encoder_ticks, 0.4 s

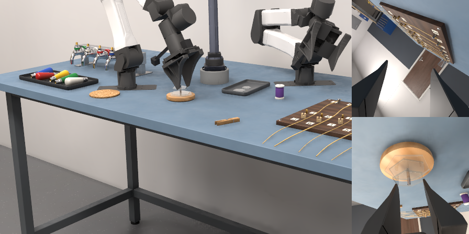R joints 48 -21 141 30 90 0, 227 -113 47, 33 37 -87, -74 67 0, 43. L joints -25 -83 167 26 64 17, 268 304 110, 95 -3 -30, -10 91 -41, 75. Camera 1998 -108 461, -96 -1 -28, -1 100 -3
2598,1812,3651,2393,3075,2051,43,1762,1106,3944,2341,2780,2238,75

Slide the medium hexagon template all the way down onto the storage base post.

2597,1826,3678,2350,3075,2051,39,1762,1106,3944,2341,2780,2238,75
